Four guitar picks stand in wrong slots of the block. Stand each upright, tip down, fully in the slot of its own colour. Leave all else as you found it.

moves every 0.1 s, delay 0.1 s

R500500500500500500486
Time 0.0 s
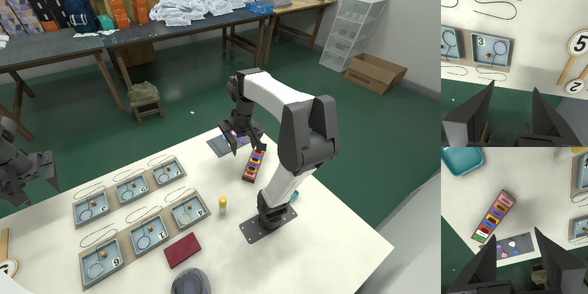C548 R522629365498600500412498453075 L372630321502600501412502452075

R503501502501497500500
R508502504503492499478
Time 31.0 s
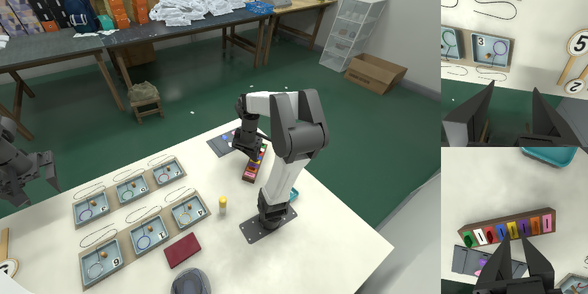C548 R536647372505600492462494408033 L372630321502600501412502452075

R504438490499500496529
R504447490499500496500
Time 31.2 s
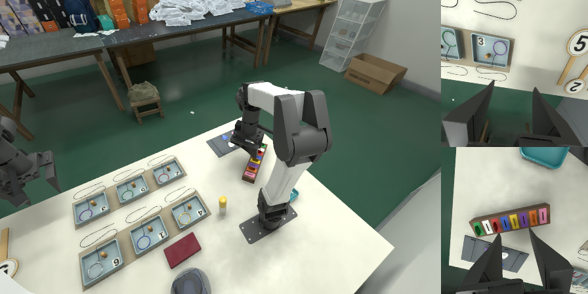C548 R536638373505600494462496408065 L372630321502600501412502452075

R504457492500501496500
R503470496
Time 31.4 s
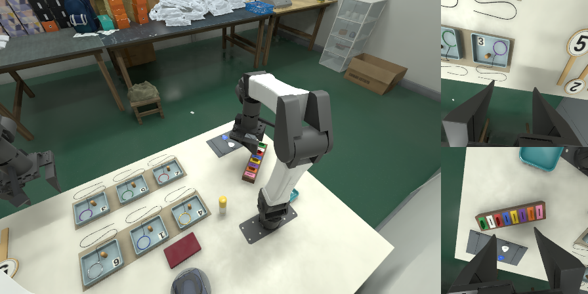C548 R536631373505600494462497408073 L372630321502600501412502452075

R502481499
R502489500
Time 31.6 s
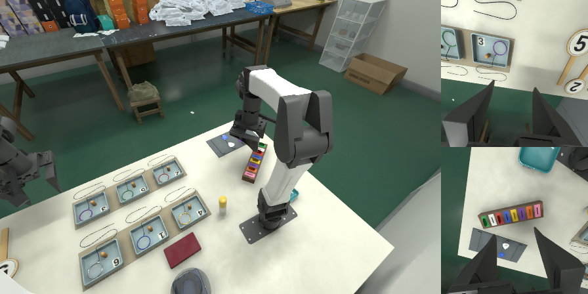C548 R536628373506600495461497408073 L372630321502600501412502452075

R501494500500500498500
hold
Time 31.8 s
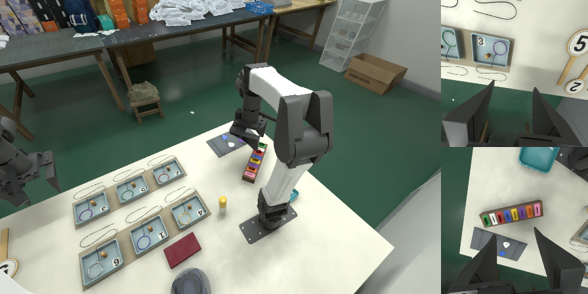C548 R536627373506600495461498408073 L372630321502600501412502452075

hold
hold
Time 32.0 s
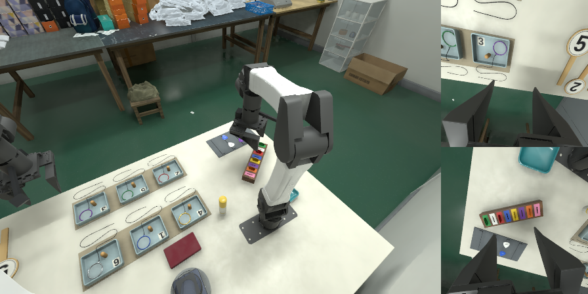C548 R536627373506600495461497408073 L372630321502600501412502452075

hold
hold
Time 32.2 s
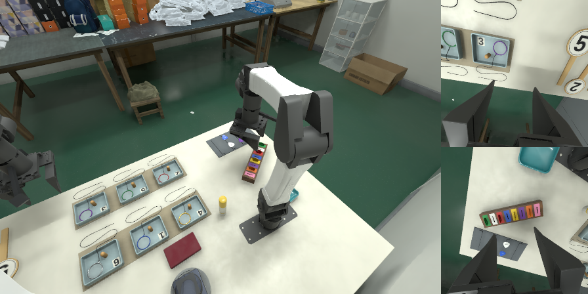C548 R536627373506600495461497408073 L372630321502600501412502452075

hold
hold
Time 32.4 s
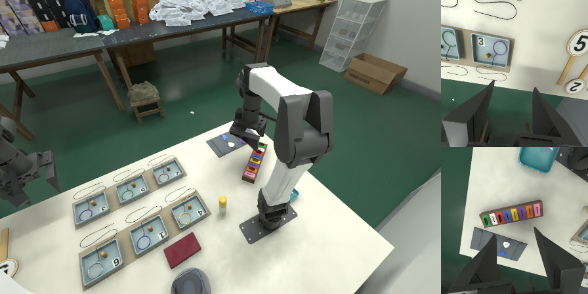C548 R536627373506600495461498408073 L372630321502600501412502452075

hold
hold
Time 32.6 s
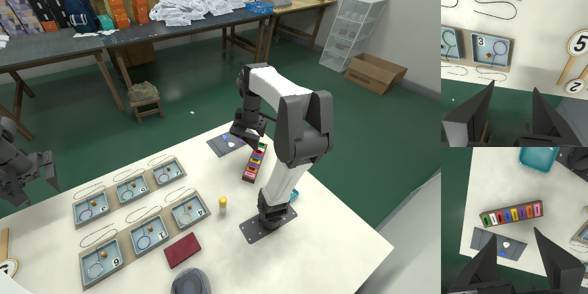C548 R536627373506600495461498408073 L372630321502600501412502452075

done
